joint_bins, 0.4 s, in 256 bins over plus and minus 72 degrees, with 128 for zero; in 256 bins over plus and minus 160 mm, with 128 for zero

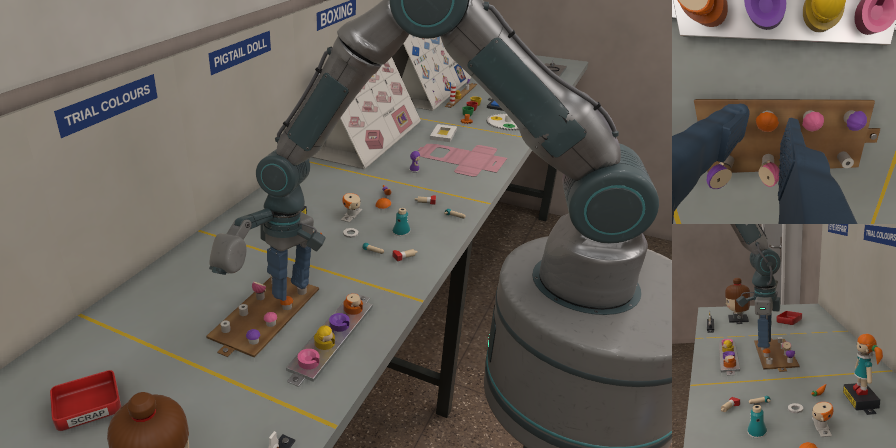R joints -13 40 108 9 30 24, 552 141 58, 3 9 -100, 32 94 9, 36. Torso joints 192. Base. Camera 51 932 760, 37 -77 -51, -90 -43 -1

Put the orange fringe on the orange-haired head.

128 133 126 127 125 128 91 128 128 128 128
